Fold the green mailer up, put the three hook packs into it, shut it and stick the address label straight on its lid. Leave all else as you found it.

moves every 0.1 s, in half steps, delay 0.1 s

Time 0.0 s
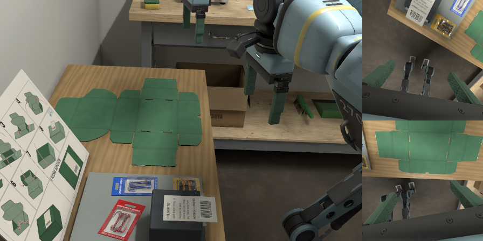C533 R513608536499600500474500597110e573558584 L545608433501600500474500597110e579565366

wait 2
R500500503
R502500504497502500500
R504502508494504501500
R504502511492504501500
R504502514489506501500
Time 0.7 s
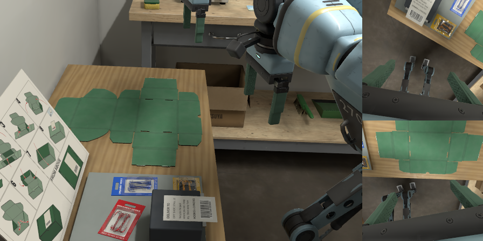C533 R513608537499600497476502597110e574560587 L545608433501600500474500597110e579565366

R506504515489508501500
R509506515486508501500
R509506515484508500500e520532529
R509510515482508500500e522538531
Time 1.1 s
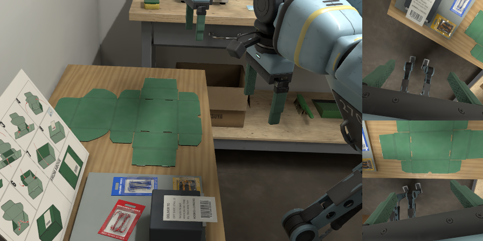C533 R515609540498599487481512598110e578567593 L545608433501600500474500597110e579565366

R510512513479508501500e522544531
R510516510477506499500e520554532
R511518506477506499500e516562531
R509522502474504500500e514572530
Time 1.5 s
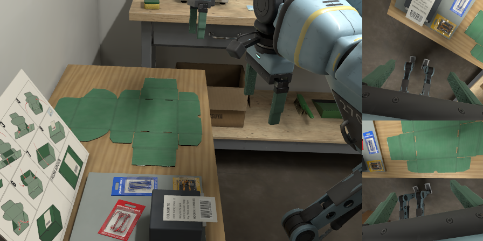C533 R517612543496596472486527595110e582578600 L545608433501600500474500597110e579565366

R507526498474502500500e511576524
R508532491474498500500e506576518
R505536484476494501500e498580512
R503538477479488501500e492576506
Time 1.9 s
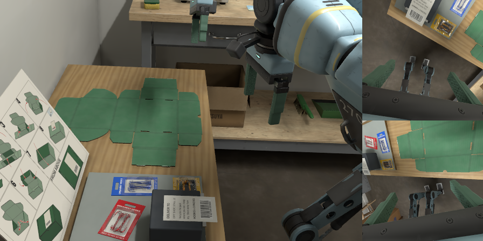C533 R518618542496589454487545588110e584595604 L545608433501600500474500597110e579565366

R501540470482484500500e481570498
R500540462485482503500e476564491
R501538452486478504500e469562485
R500538443488474505500e465562479
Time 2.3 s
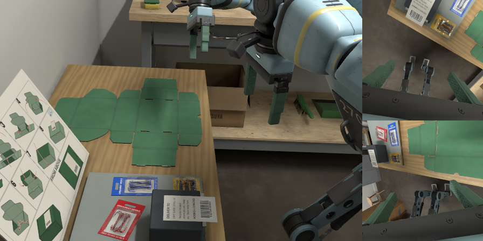C533 R519626534501582443475556579110e579610603 L545608433501600500474500597110e579566366

R499534435489472507500e457552473
R501530429492470506500e453544469
R505526421494466508500e445538463
R507518415494464511500e443530459
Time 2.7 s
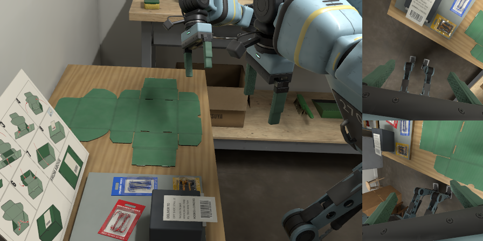C533 R519633520511578439456559568110e568620596 L545609433501600500474500597110e579566366

R510514412496462512500e440520453
R515510412499460514500e440512451
R518508411500460516500e437504444
R521504414502460517500e439494442
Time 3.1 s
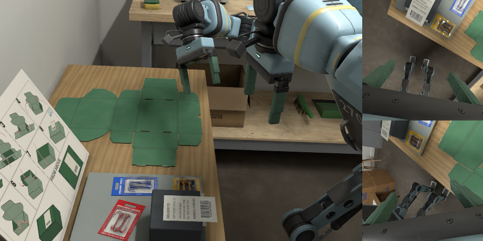C533 R521636501521579442434555550110e555623585 L545608433501600500474500597110e579565366

R522502420505460517500e442486442
R525502425508460519500e444476442
R526502431509462520500e449468443
R526500436511462522500e453462444
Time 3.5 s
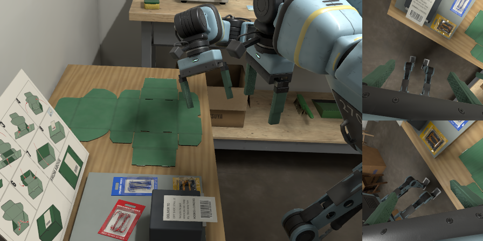C533 R526637484526584453415543530110e543618572 L545608433501600500474500597110e579565366

R526502446512464520500e459460443
R522502454514466521500e465456448
R522504461514468521500e469452446
R518504466515470520500e474450450
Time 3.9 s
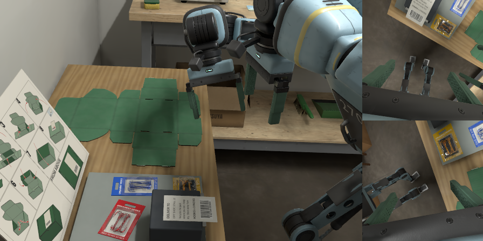C533 R532638472522593470403525506110e535609560 L545609433501600500474500597110e579565366

R514504473516472518500e478452451
R511504480516474518500e484450459
R509506486515478517500e489454463
R504504488515480517500e492454465
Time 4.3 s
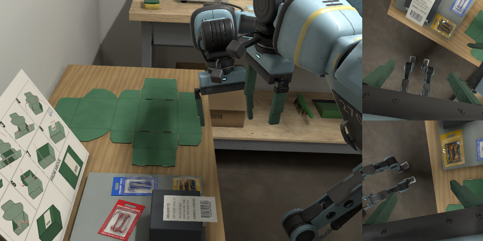C533 R534638467515598483401513491110e531598551 L545608433501600500474500597110e579565366

R504504493513482516500e494462469
R502502494511484514500e496462473
R500504497511488512500
R497498497510490510500e500472482
